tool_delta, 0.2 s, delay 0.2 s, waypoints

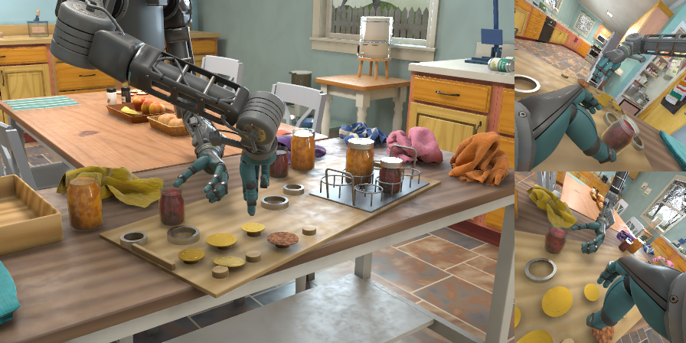R -10 393 1055, 0 100 1, -3 -1 100, 62, tips 15 8 124, 23 86 126, 7 85 125, -10 40 66. L -147 421 1227, -53 37 -76, -82 1 57, 80, tips 15 0 124, 21 -94 126, 4 -95 125, -13 -95 122. Base. Camera 496, 0 30 95, 100 -1 0

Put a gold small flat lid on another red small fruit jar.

R590437520501501451501t500500500i500500500m500500500r500500500 L500500500501500500499t500500500i500500500m500500500r500500500 B500500500
